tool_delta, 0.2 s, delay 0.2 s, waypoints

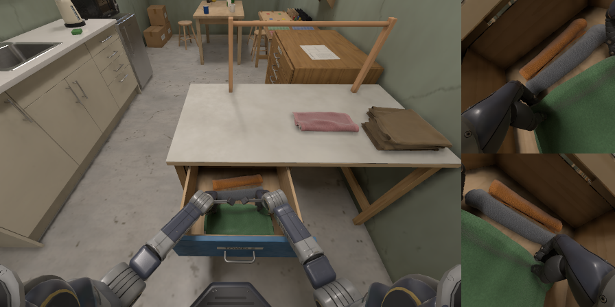R 129 800 379, -5 99 -15, -1 15 99, 0, tips 15 38 124, 21 54 126, 3 52 128, -13 47 122, -27 49 109. L -75 800 373, 5 99 -15, 1 -15 -99, 1, tips 17 -35 125, 21 -52 126, 5 -49 126, -13 -47 121, -28 -50 110. Base. Head 0 48. Camera 1415, 0 74 67, 100 0 0

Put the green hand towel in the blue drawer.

R499507508502500500501t506542476i498475487m502483490r500500500l500501500 L499494508498500500499t504455474i497527487m500514492r500499501 E504502
